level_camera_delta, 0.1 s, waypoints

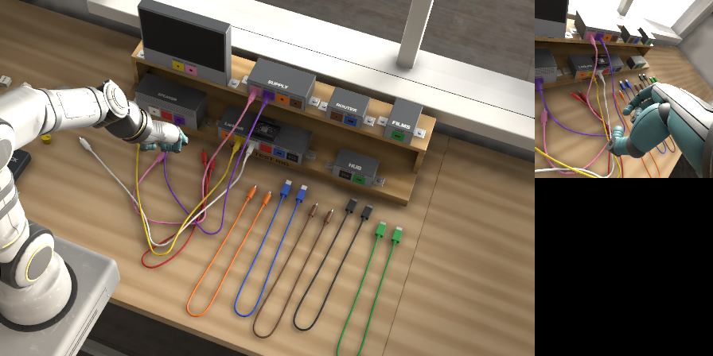R -158 1179 856, -13 98 15, 99 12 12, 12, tips 14 22 90, 15 57 92, 5 37 62. Base. Camera 2160, 3 83 56, 100 -4 0

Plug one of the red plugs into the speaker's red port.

R500507524496493482501t500499500i500500500m500500500 B500500500
